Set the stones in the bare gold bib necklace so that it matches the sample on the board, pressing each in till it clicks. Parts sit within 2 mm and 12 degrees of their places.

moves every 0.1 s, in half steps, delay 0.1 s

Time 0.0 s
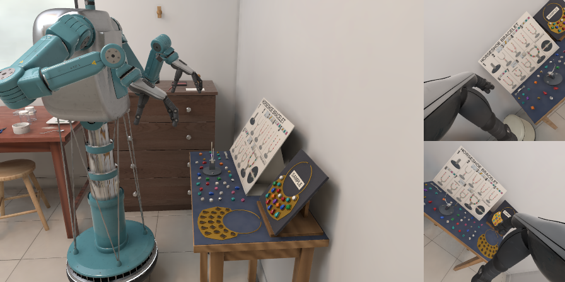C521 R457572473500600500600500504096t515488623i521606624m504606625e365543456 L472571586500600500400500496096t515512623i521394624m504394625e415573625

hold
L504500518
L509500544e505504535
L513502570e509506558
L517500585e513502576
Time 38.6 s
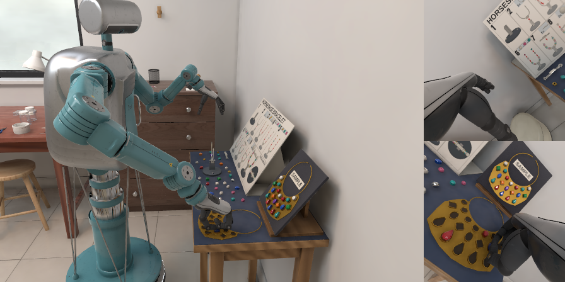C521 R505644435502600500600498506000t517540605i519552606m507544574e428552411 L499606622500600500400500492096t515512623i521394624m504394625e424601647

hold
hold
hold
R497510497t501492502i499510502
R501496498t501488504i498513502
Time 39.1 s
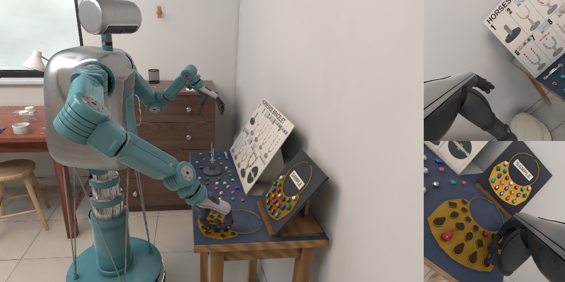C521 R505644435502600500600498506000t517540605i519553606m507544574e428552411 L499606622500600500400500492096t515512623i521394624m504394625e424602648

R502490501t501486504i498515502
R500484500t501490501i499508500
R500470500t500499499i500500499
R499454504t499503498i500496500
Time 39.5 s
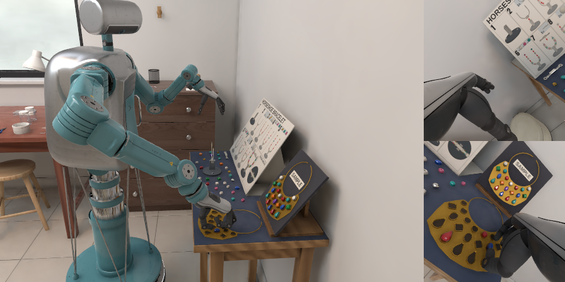C521 R505642434500600500600500506013t518528608i517567608m507544574e427551411 L499606621500600500400500492096t515512623i521394624m504394625e425602648

R486438521500496500500t499504499
R472432542500492500500i500498500
R454452573500486500500
R439478598500480500500
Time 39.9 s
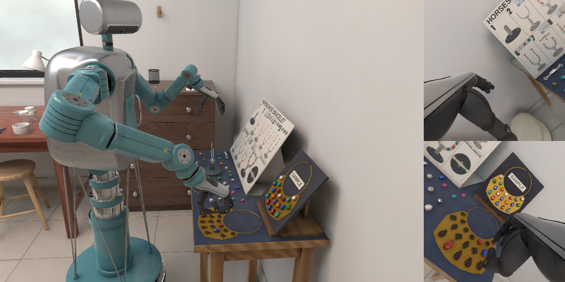C521 R501629441501600499600500510007t517531607i518563608m507544574e417549409 L499606621500600500400500492096t515512623i521394624m504394625e424601648

R434494611502476501500
R436498616502472501500
R447500621501470502500
R462502627499468502500
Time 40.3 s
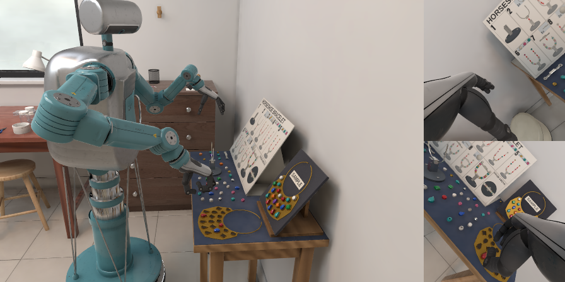C521 R489627461501600500597499525007t517531607i518563608m507544574e417549409 L499606621500600500400500492096t515512623i521394624m504394625e424601648

R480502629500468500500e602502527
R490502630502468501500e619502544
R497500629500470500500e625502558
R494500633499472502500
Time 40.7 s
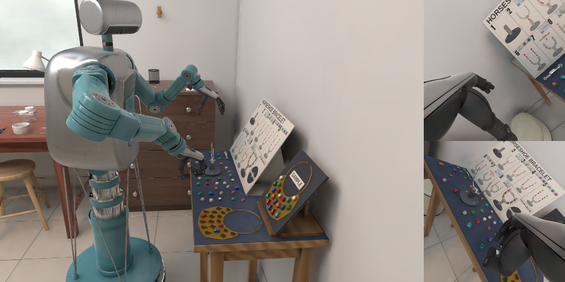C521 R484627488501600499588500547007t517531607i518563608m507544574e437550415 L499606621500600500400500492096t515512623i521394624m504394625e425602648

R496500633502474501500
R496500631502478501500e604516598
R498500632502486501500e596516612
R505500632500492500500e584518621
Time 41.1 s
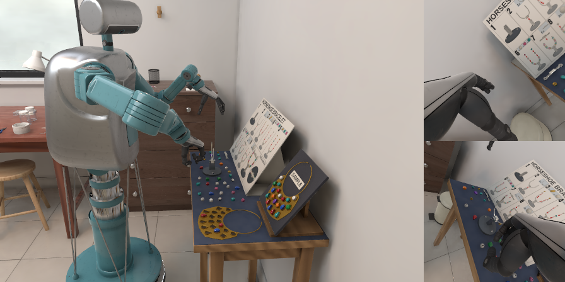C521 R483627517500600499578500563007t517531607i518563608m507544574e462553433 L499606621500600500400500492096t515512623i521394624m504394625e425602648

R515500630e569516624
R528498627e552512623
R544500623e539506620
R556502618502500499500e526504612
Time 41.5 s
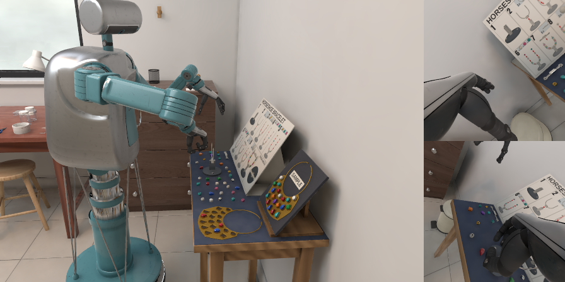C521 R487627544500600499576501565007t517531607i518563608m507544574e478556459 L499606621500600500400500492096t515512623i521394624m504394625e425601648

R559510615e515510607
R557524606
R542552577
R524576543
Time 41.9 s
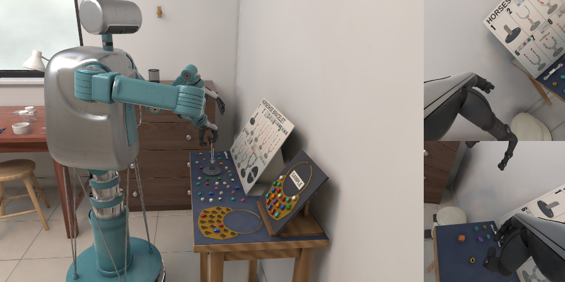C521 R500631571500600499576501565007t517531607i518563608m507544574e481561487 L499606621500600500400500492096t515512623i521394624m504394625e424601648

R512576516
R506558502e491534512
R501532496e495514505
R501512498e498504499
